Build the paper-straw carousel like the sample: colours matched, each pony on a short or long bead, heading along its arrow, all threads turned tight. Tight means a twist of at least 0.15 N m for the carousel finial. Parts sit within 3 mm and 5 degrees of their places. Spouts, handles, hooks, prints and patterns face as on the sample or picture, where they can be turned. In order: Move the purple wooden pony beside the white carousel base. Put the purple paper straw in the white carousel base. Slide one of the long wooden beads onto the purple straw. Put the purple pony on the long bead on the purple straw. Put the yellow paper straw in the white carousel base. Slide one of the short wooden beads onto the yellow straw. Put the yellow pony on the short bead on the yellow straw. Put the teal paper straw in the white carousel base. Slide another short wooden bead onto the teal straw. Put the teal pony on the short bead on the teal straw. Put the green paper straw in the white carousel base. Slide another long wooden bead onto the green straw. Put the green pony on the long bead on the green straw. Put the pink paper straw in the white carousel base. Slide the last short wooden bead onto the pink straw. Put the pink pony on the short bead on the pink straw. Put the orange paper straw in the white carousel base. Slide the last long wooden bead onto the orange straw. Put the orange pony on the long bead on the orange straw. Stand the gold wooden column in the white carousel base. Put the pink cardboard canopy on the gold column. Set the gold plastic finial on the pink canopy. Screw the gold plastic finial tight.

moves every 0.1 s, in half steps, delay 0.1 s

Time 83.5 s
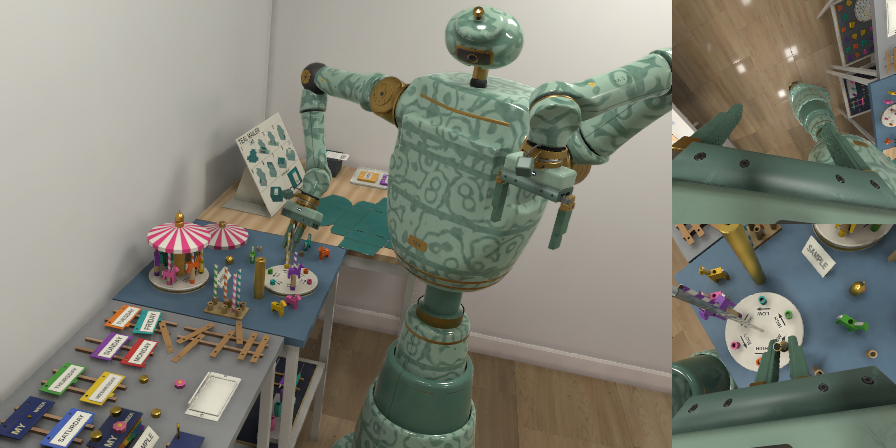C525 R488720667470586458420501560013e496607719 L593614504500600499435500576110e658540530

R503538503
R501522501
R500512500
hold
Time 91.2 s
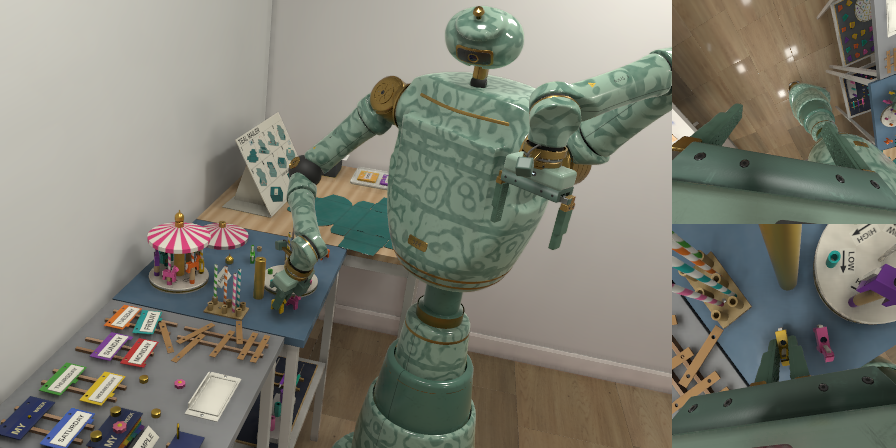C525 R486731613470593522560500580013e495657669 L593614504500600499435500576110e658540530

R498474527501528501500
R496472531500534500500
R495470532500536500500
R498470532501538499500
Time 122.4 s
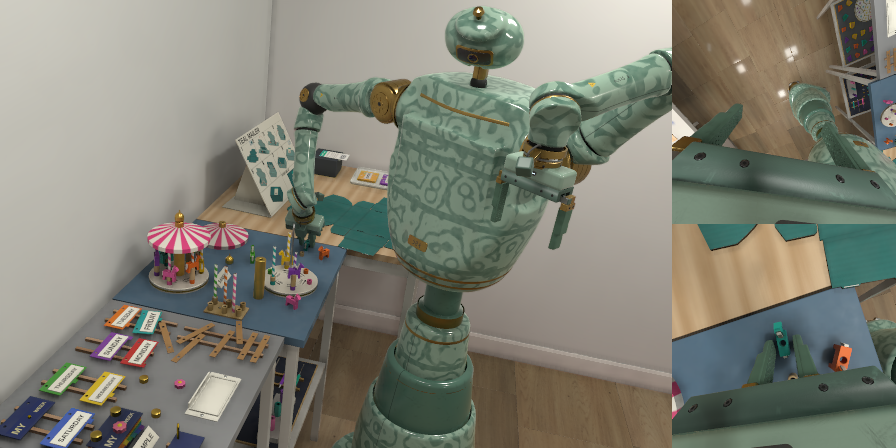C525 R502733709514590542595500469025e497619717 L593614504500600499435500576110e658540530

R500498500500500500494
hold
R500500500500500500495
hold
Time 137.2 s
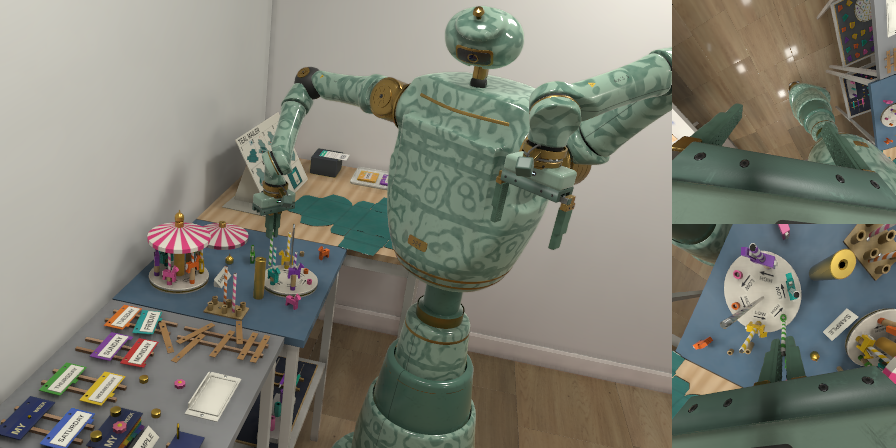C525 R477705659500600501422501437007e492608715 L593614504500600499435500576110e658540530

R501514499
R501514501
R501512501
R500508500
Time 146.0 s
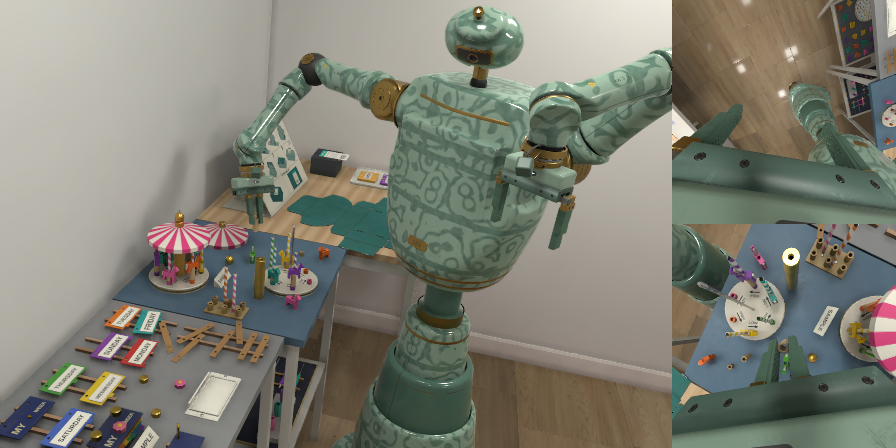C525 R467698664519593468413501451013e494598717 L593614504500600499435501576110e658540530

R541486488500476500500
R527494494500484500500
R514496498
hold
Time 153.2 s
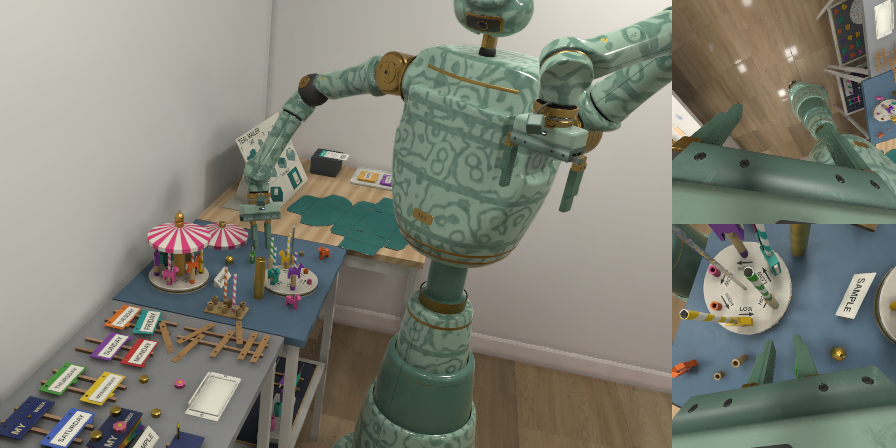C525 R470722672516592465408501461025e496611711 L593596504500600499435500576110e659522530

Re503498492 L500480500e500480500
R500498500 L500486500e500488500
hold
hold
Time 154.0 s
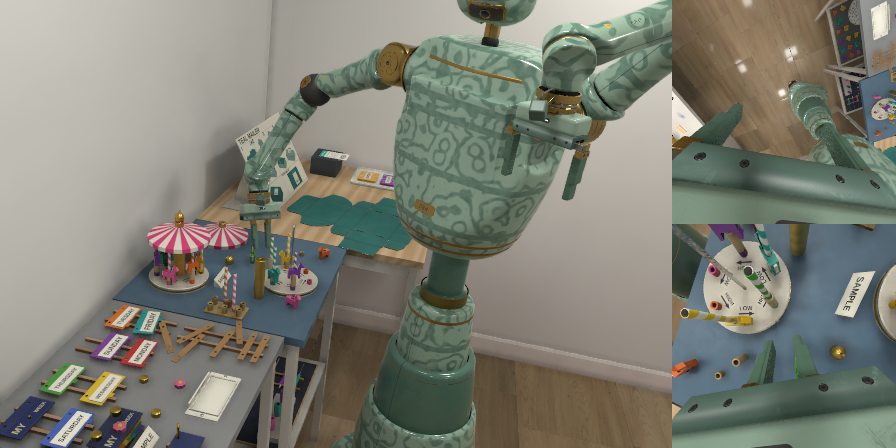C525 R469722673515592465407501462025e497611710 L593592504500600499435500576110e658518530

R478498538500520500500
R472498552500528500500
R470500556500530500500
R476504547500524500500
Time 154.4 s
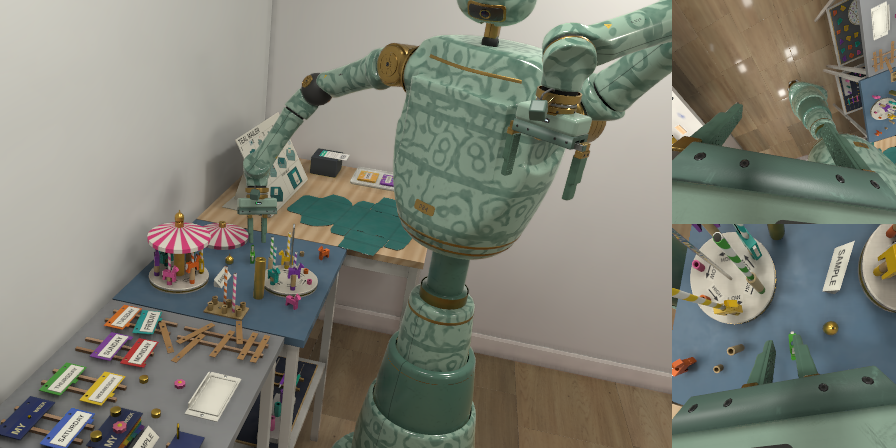C525 R465721681510593463403501478025e498610711 L593592504500600499435500576110e658518530

R484508532500518500500
R491510517e513518499
R497508506e511516500
Re506508500
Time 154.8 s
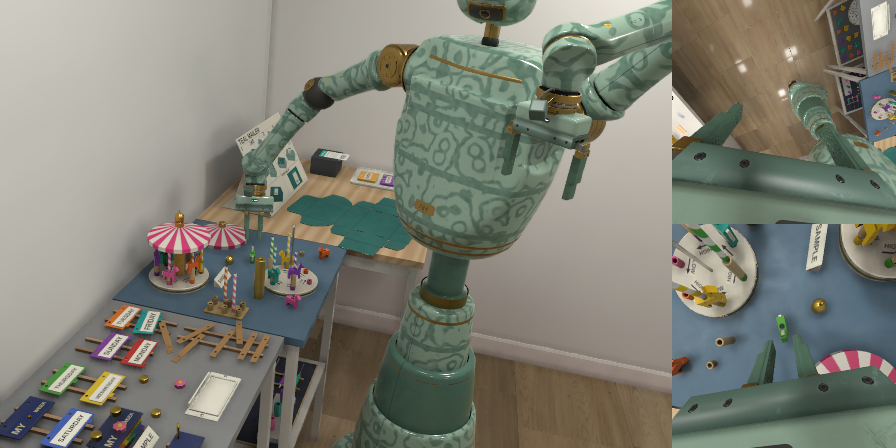C525 R461723687506592462401502488025e500613711 L593592504500600499435500576110e658518530

hold
R501500499
hold
R502504496
R502518482
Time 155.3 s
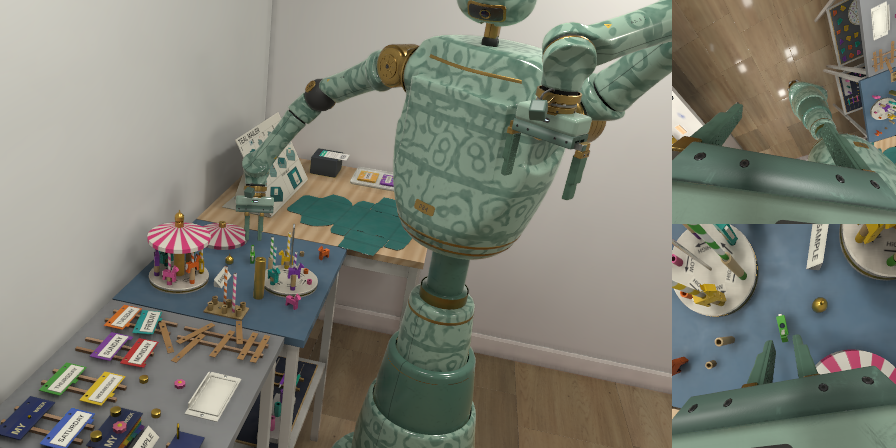C525 R462724687506593463401501488025e501614711 L593592504500600499435500576110e658518530

R504532466500496500500
R504540469
R502540482501498501500
R500528494
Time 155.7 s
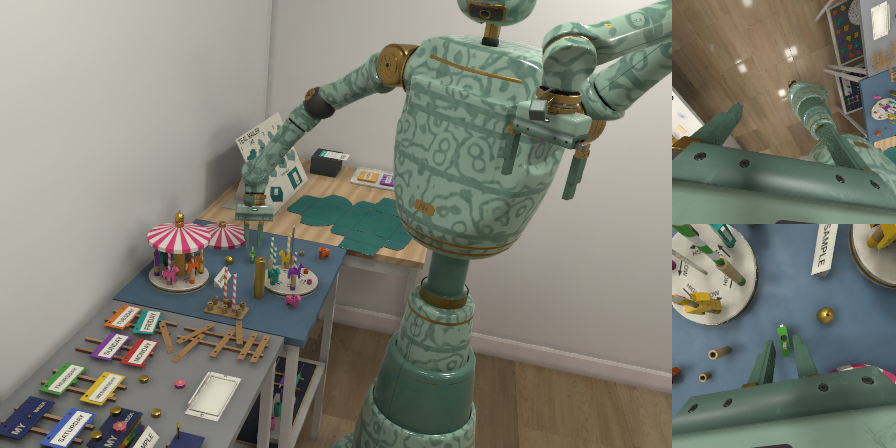C525 R462729682507592463401502486025e501620707 L593592504500600499435500576110e658518530

R500516500
R499506501
hold
R500500500
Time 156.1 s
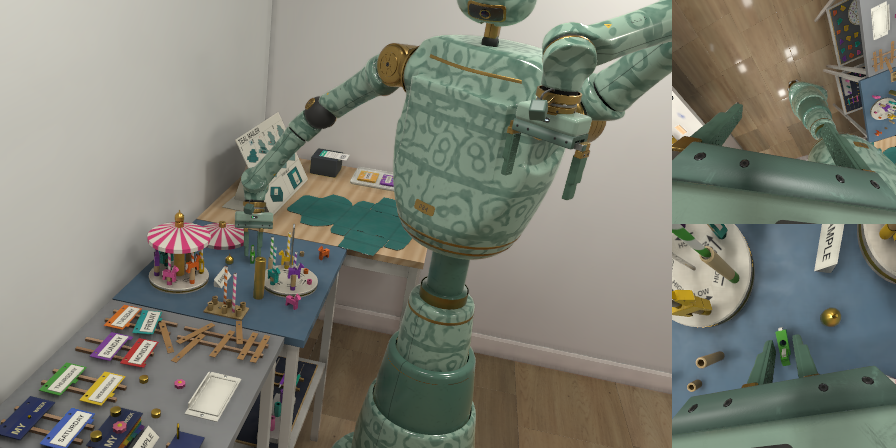C525 R462734681506593463401501486025e502625703 L593592504500600499435500576110e658518530

R500500500500498500494
hold
R500498500500500500500
R501500501500500500494
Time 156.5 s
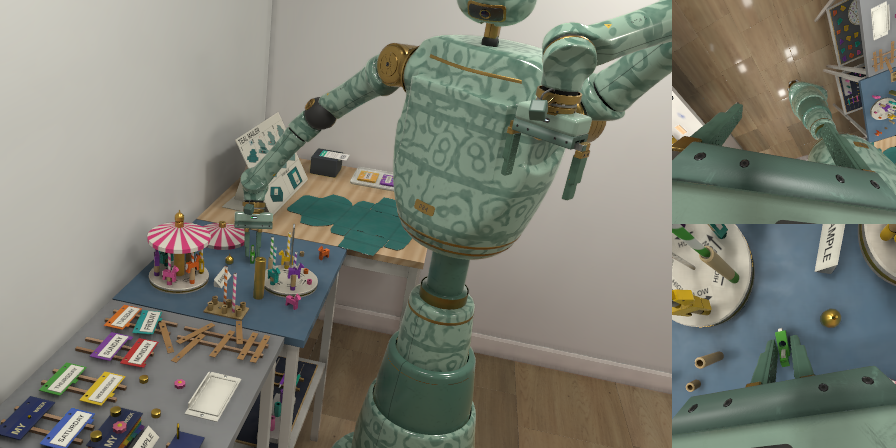C525 R462734681507593463401501485019e502625702 L593592504500600499435500576110e658518530

R501500501
R501500501500500500495
hold
R500498500500500500495
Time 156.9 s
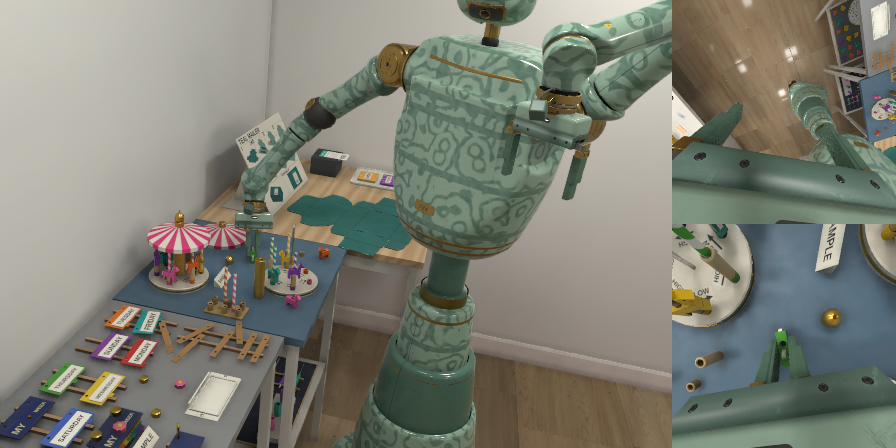C525 R462734681507593463401501485013e502625703 L593592504500600499435500576110e658518530

hold
R500500500
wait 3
R500494500
R500488500
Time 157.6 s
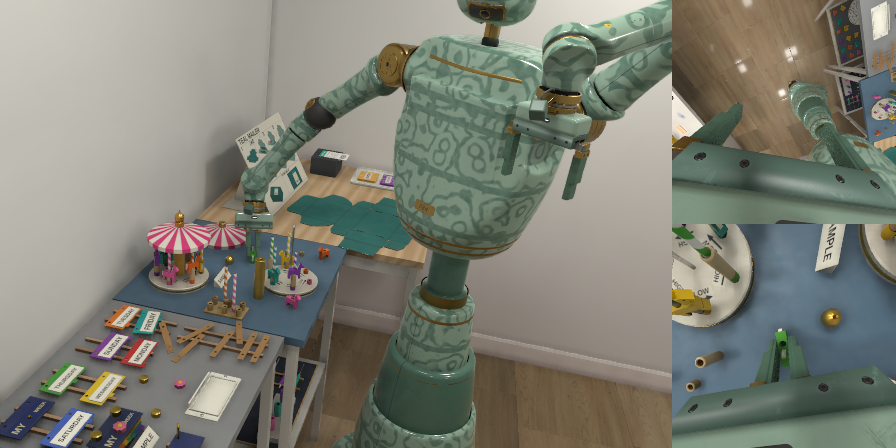C525 R462734681507593463401501485013e502625703 L593592504500600499435500576110e658518530

R501480499500498500500
R503476494500492500500
R503472492500482500500
R506470489499474499500
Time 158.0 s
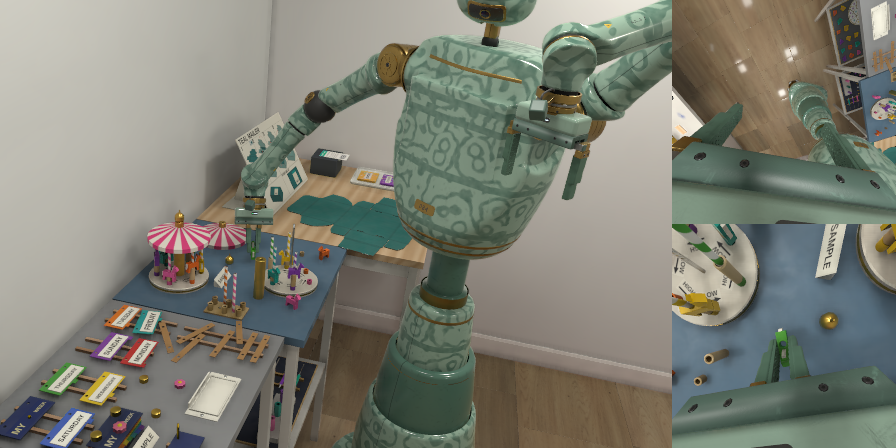C525 R463730680508593463402501481013e501621706 L593592504500600499435500576110e658518530

R509468483499468499500
R509468483500464500500
R510468482500460500500
R510468482500460500500
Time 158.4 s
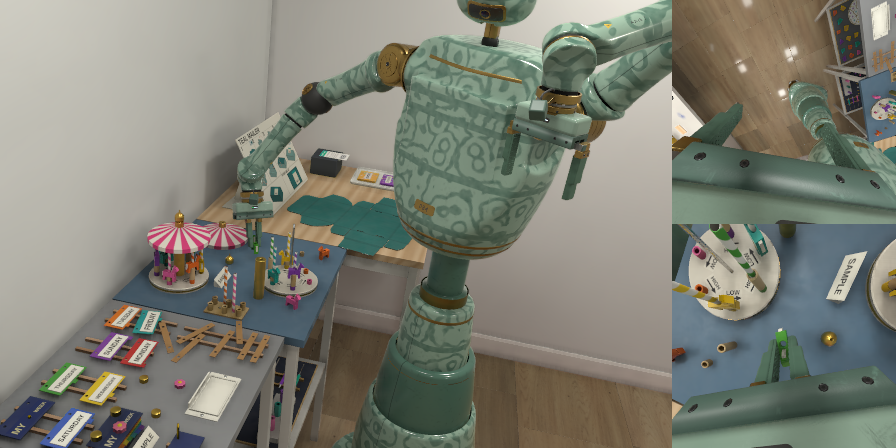C525 R464723677516593466409501458013e499616708 L593592504500600499435500576110e658518530

R509468483500462500500
R510468485500462500500
R509468483499462499500
R509468483500462497500
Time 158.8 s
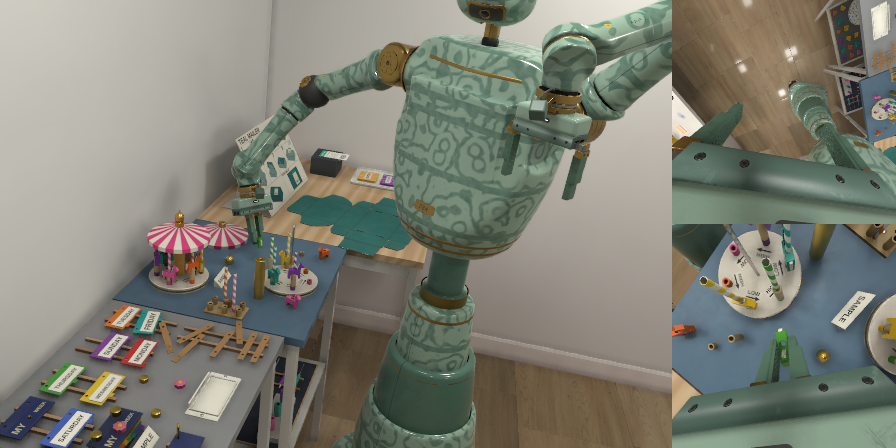C525 R466716674525593472425500434013e496611709 L593592504500600499435501576110e658518530

R509468483501460499500
R509468486500460500500
R507466485500462500500
R509468483500462500500
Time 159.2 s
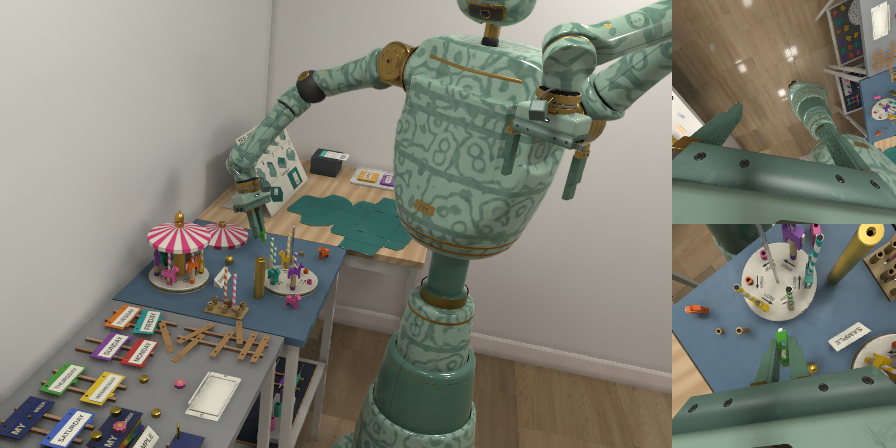C525 R468710671532593481447501415013e494608708 L593592504500600499435501576110e658518530

R507468485500462500500
R507468485499462499500
R507468485499462499500
R507472485500462500500
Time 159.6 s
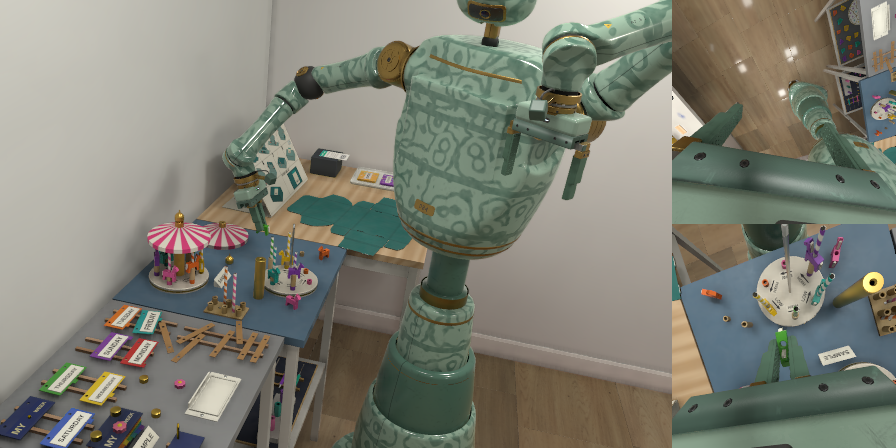C525 R469703667537592490472500404013e493605708 L593592504500600499435501576110e658518530

R507476485500462500500
R507480485501462499500
R507484485501462499500
R507490485500460500500
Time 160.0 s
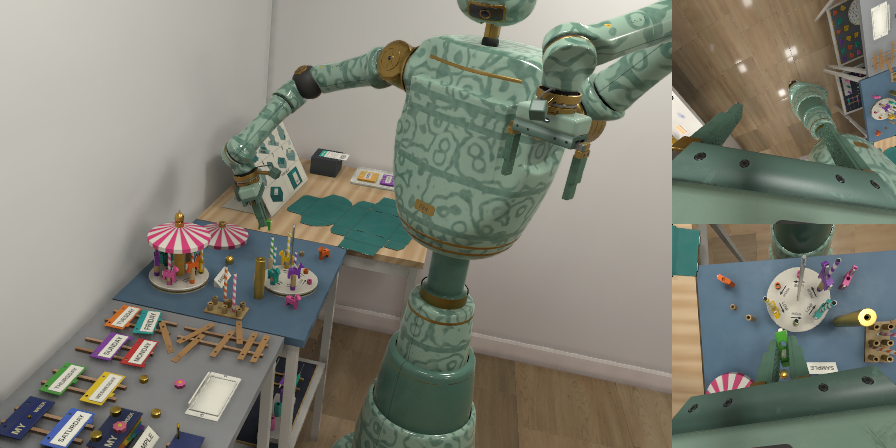C525 R471698664538592501500501400013e491605706 L593592504500600499435501576110e658518530

R505494485500462500500
R505496485500462500500
R505496485500462500500
R506498486500462500500
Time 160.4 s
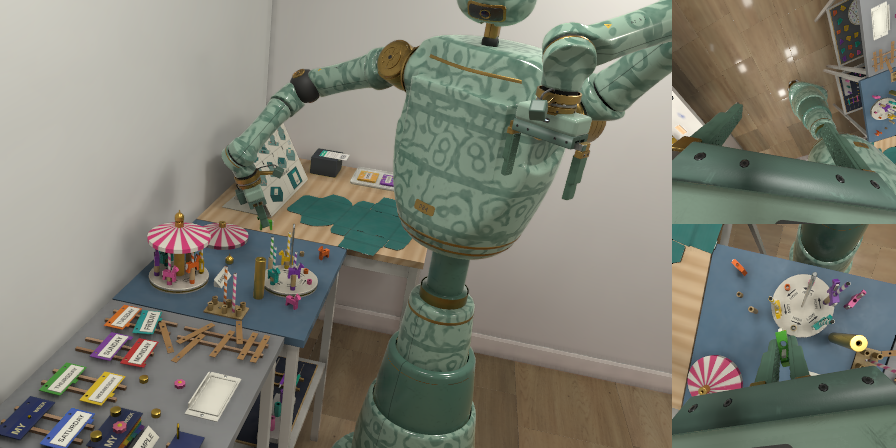C525 R472697661536593511529500404013e490607703 L593592504500600499435501576110e658518530

R507498485500462500500
R505498485500462500500
R505500485500460500500
R505500485500462500500
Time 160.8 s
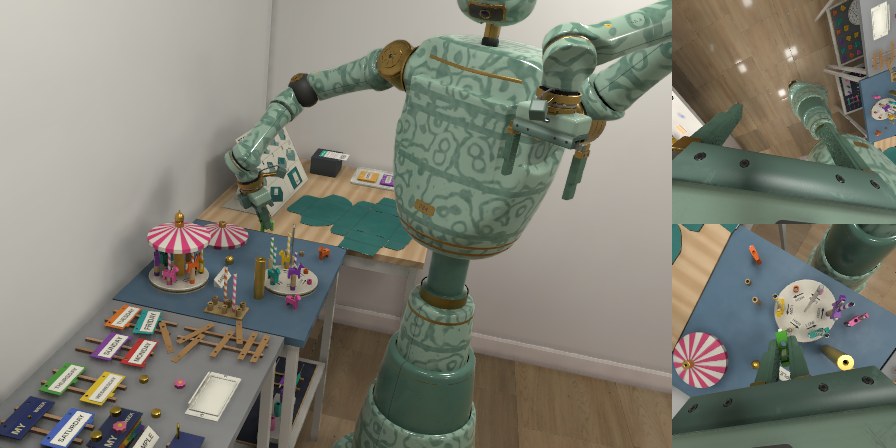C525 R473697658532593521554500416013e489609700 L593592504500600499435500576110e658518530

R503500483500462500500
R503502483500462500500
R505504485501462501500
R505504485500462500500
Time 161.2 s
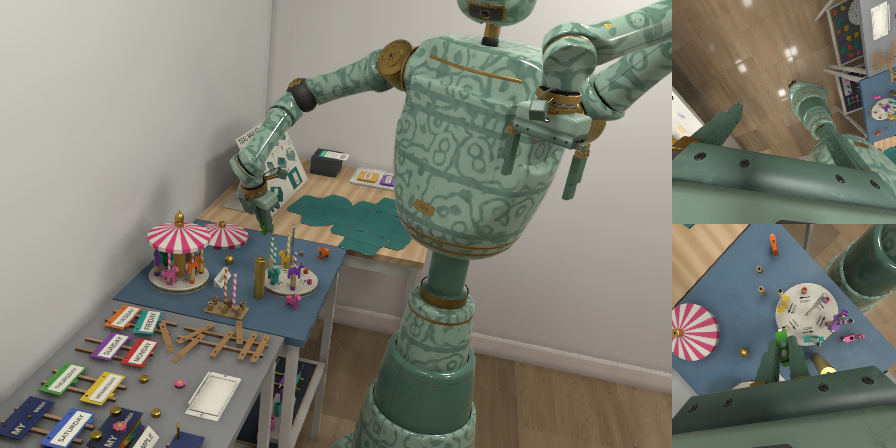C525 R473697655525593529576500435013e488612697 L593592504500600499435500576110e658518530

R503502483500462500500
R503502483500462500500
R503504486500466500500
R503504489500474500500
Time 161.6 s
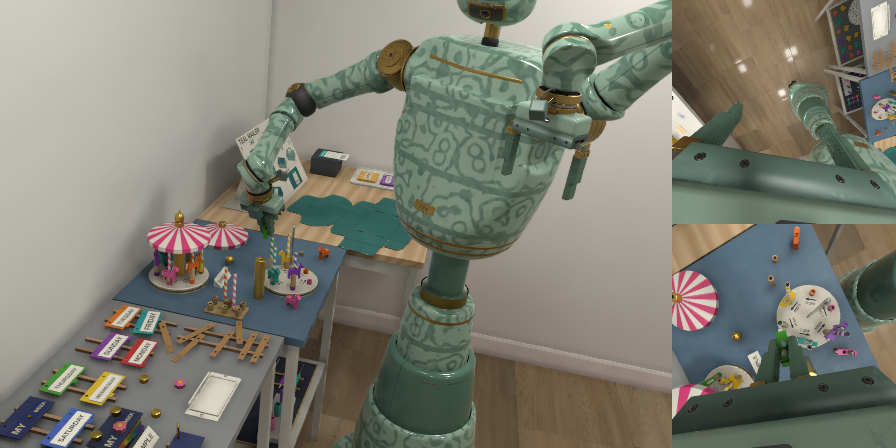C525 R474698651516593534591500458013e488615693 L593592504500600499435500576110e658518530

R502504493500484500500
R500502497500492500500
hold
R500500500
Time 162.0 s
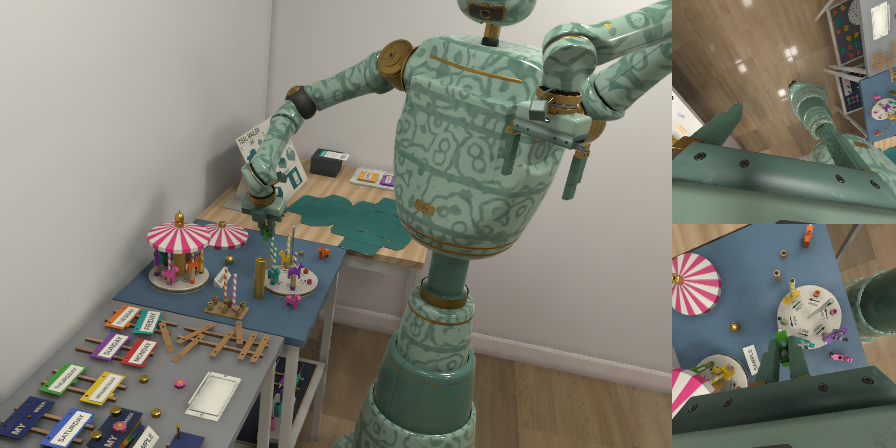C525 R474698650512593536595500468013e488616692 L593592504500600499435500576110e658518530

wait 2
R504500516
R509500530
R512500539
R510500534
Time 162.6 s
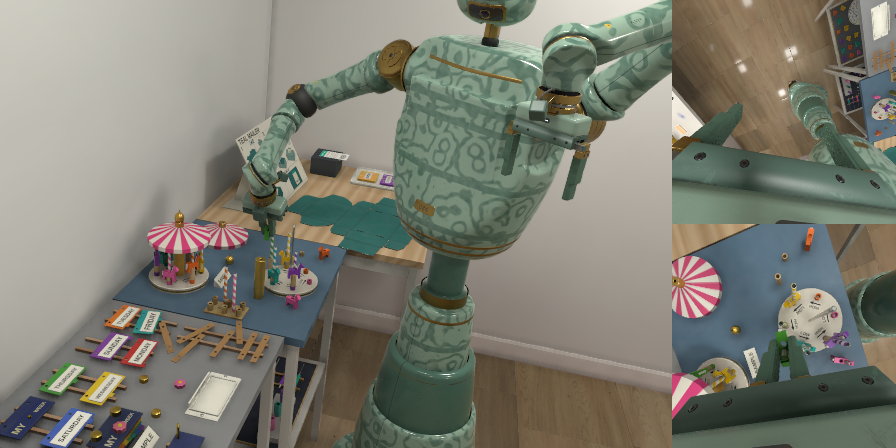C525 R475699653512593536595500468013e489615694 L593592504500600499435500576110e658518530

R509502524
R505504514
R503514506
R500522503
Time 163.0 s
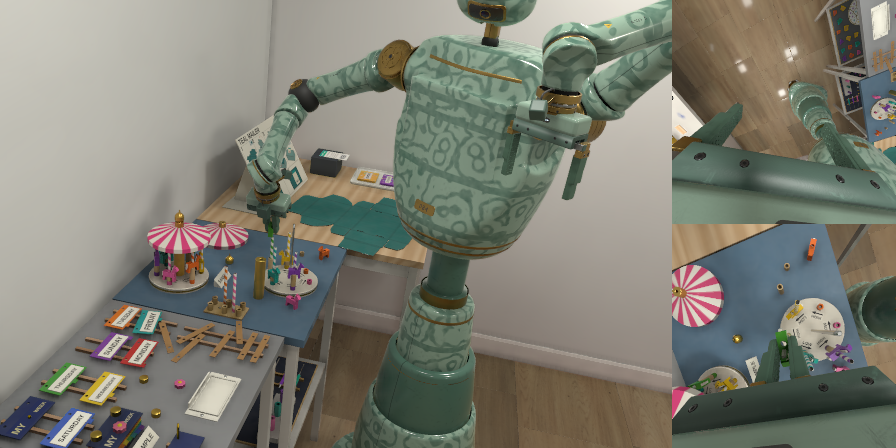C525 R477699658512593536595500468013e490613698 L593592504500600499435500576110e658518530

R500524500
R500518500
R500514500
R501510499
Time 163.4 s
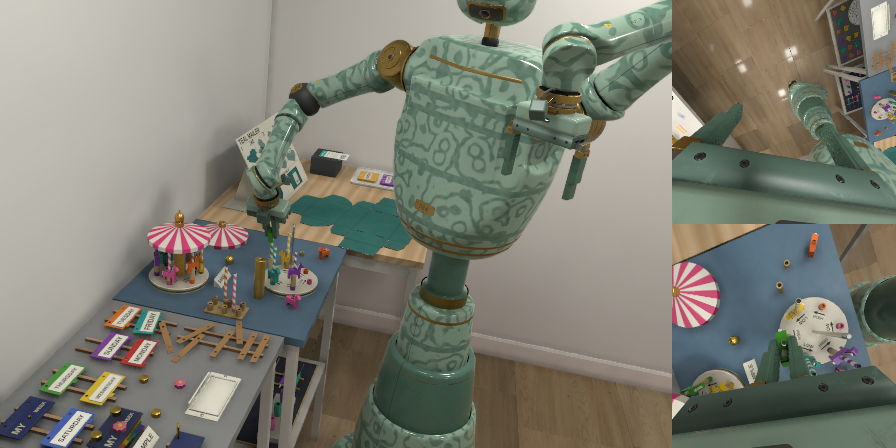C525 R477704658513592536595500468013e490615697 L593592504500600499435500576110e658518530

hold
hold
R500500503
hold
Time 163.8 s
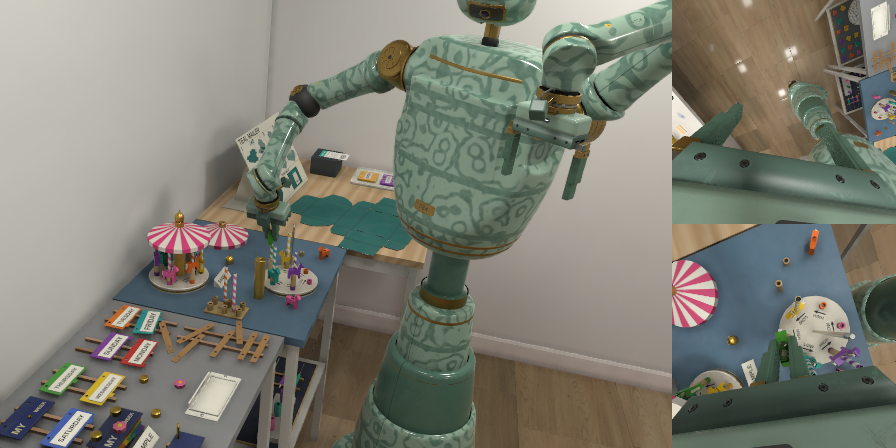C525 R477705658512593536595500468013e490616696 L593592504500600499435500576110e658518530

R500502500
R501516499
R501534499
R501552499
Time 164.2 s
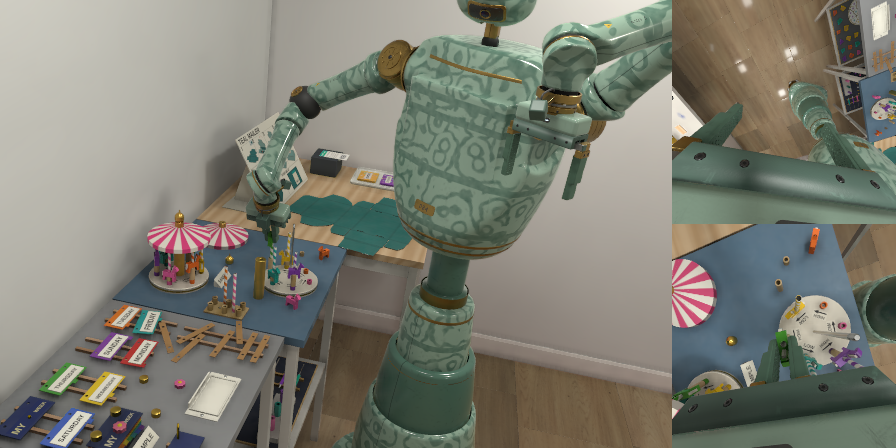C525 R477708658513592536595500468013e491617696 L593592504500600499435500576110e658518530

R501558499
R500550500
R500536500
R500522500
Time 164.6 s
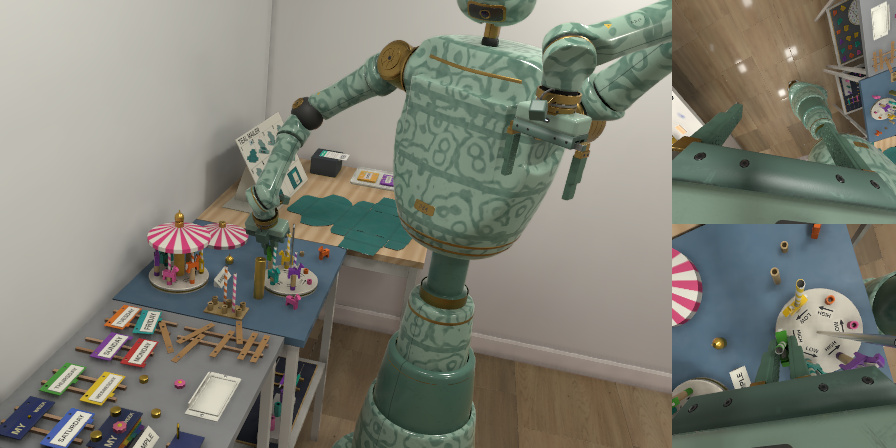C525 R477718658513592536595499468013e493623691 L593592504500600499435500576110e658518530

R500510500
R500502500
hold
hold
R501502499499500501510
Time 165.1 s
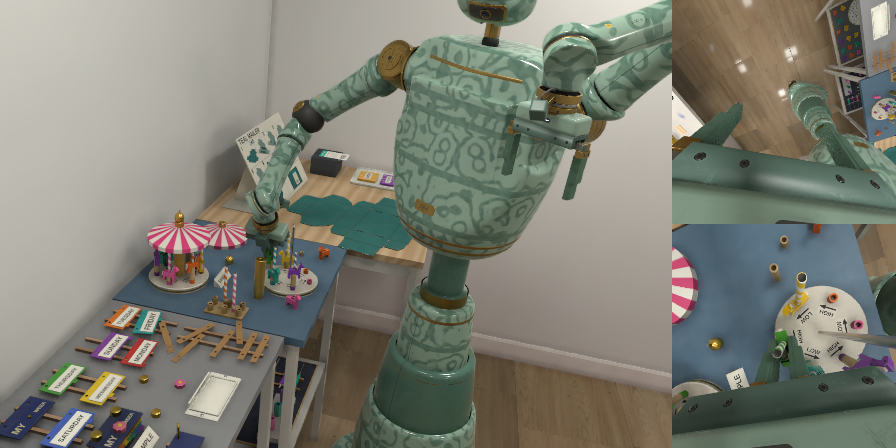C525 R477720658512592536595500468013e494625690 L593592504500600499435500576110e658518530

R501502499499500501507
hold
hold
R499492501
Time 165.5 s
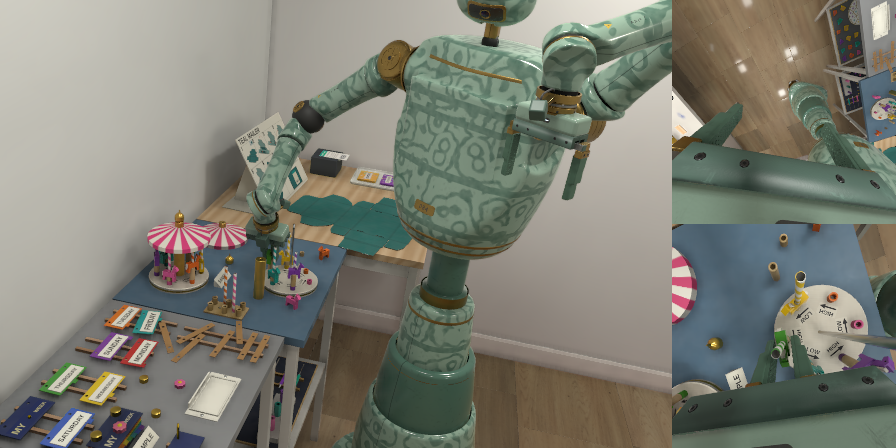C525 R477721658512593535595500468020e494625690 L593592504500600499435500576110e658518530

R499482501
R499464501
R499442501
R500430500
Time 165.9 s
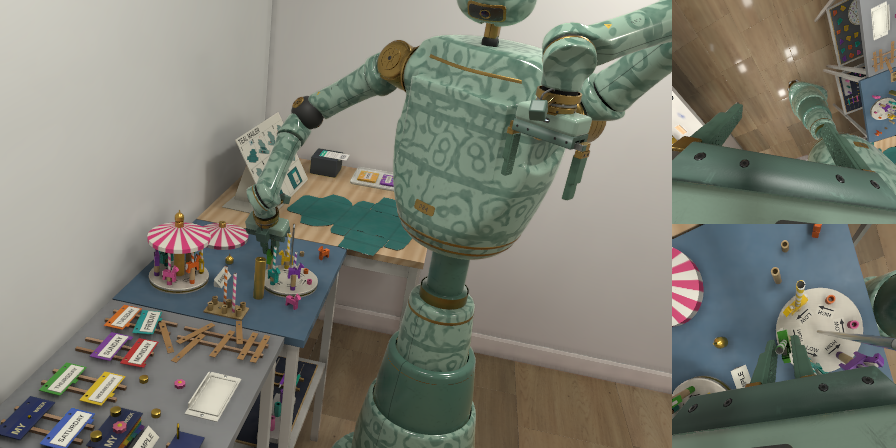C525 R477716658512593535595500468020e493623692 L593592504500600499435500576110e658518530

R500432500501500499500
R499446496501500499495
R496464487497498500500
R489480471493496501500
